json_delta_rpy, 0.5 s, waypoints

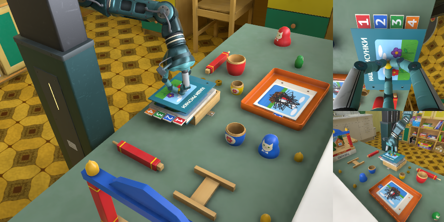R 116 -266 93, 0 0 -100, 47 88 0, 11, tips 0 -14 150, 11 6 150, -12 7 150. Base. Camera -541 -765 670, 59 51 -63, 61 -79 -7

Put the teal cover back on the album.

{"arm": {"position": {"x": 0.7, "y": -0.1, "z": -15.2}, "rotation": {"roll": 0.0, "pitch": -0.2, "yaw": 0.0}, "grip": 0.06, "thumb": {"thumb_x": 0.0, "thumb_y": 22.9, "thumb_z": -14.9}, "index": {"index_x": -20.0, "index_y": -16.0, "index_z": -15.9}, "middle": {"middle_x": 25.0, "middle_y": -20.0, "middle_z": -21.0}}}
